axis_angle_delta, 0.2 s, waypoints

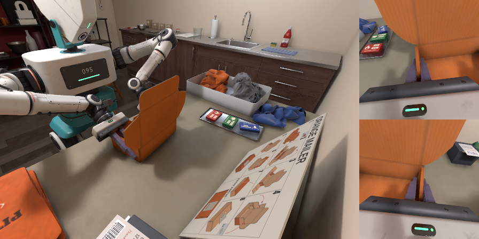R 520 -85 31, 84 4 -54, 5 -100 0, 17. L 508 141 28, 83 4 -56, 5 -100 1, 9. Base. Camera 904 -347 495, -48 67 -57, 81 59 2

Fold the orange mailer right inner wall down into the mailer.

right position: 0.3 0.0 0.2; rotation: -0.29 -0.96 -0.02 1.3; gripper: 0.7
left position: 0.3 0.2 -1.0; rotation: 0.33 -0.93 -0.15 2.0; gripper: 0.9
base: 0.0 0.0 0.0
